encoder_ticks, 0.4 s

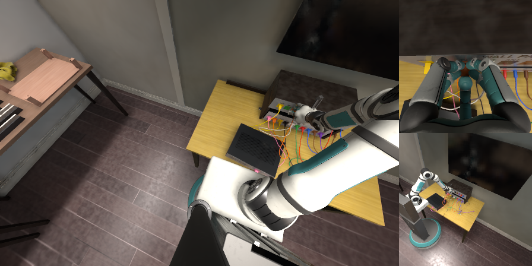R joints 25 29 121 110 25 16, 634 -162 961, 69 11 -71, -57 -53 -63, 18, tips 0 -16 146, 15 -6 147, 9 11 144, 12 -17 93, -16 -6 146. Torso joints 714. Base. Camera -3 208 1637, 39 16 -91, 37 -93 0
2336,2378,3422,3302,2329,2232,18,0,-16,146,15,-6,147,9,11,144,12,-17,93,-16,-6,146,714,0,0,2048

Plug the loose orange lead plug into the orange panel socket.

2335,2379,3421,3307,2331,2228,22,0,-16,147,16,-5,147,14,17,144,12,-17,94,-24,-8,146,714,0,0,2048
